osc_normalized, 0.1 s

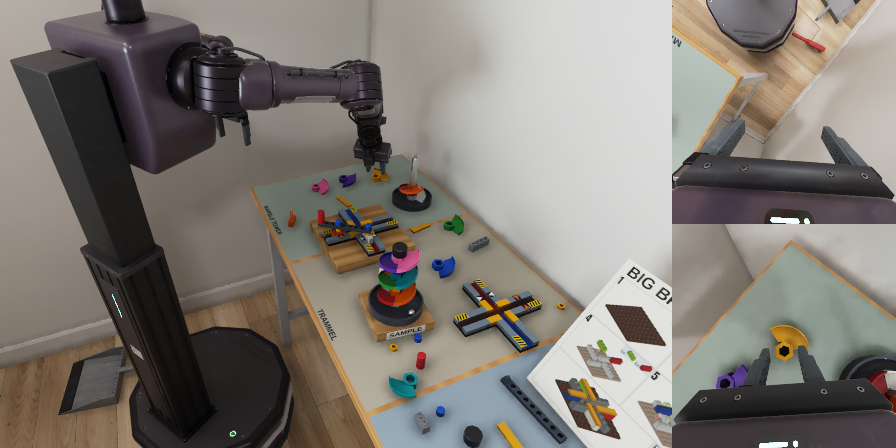R 669 -209 46, 41 10 -91, 23 -97 0, 40. L 460 220 132, 0 0 -100, 0 100 0, 110. Base. Camera -476 -886 797, 65 48 -59, 58 -81 -2

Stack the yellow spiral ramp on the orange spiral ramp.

[0.001, -0.002, -0.049, 0.000, 0.000, 0.000, 0.28, 0.000, 0.000, 0.000, 0.000, 0.000, 0.000, -1.00, 0.000, 0.000, 0.000]
